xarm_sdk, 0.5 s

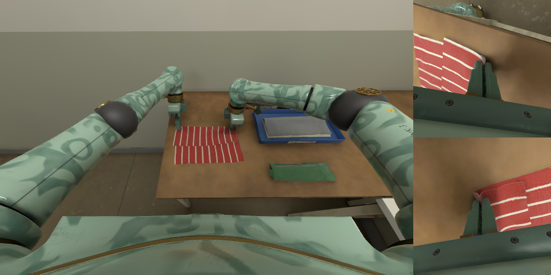R 524 -119 23, -1 -2 -100, -100 -1 1, 3. L 530 133 21, -44 0 -90, 90 1 -44, 2. Base. Head 0 58. Camera 140 0 546, 53 0 -85, 0 -100 0
right.set_servo_cartesian([523.7, -118.6, 22.9, 179.5, -1.1, -89.2])
right.set_gripper_position(20)
left.set_servo_cartesian([529.7, 133.1, 21.0, -153.7, -0.1, 90.4])
left.set_gripper_position(19)
base.move(0.0, 0.0, 0.0)
head.move(0.1, 58.0)

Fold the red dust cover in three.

right.set_servo_cartesian([525.3, -118.7, 24.4, 179.5, -1.1, -89.2])
right.set_gripper_position(0)
left.set_servo_cartesian([529.6, 133.1, 21.0, -153.7, -0.1, 90.4])
left.set_gripper_position(21)
head.move(0.2, 58.0)
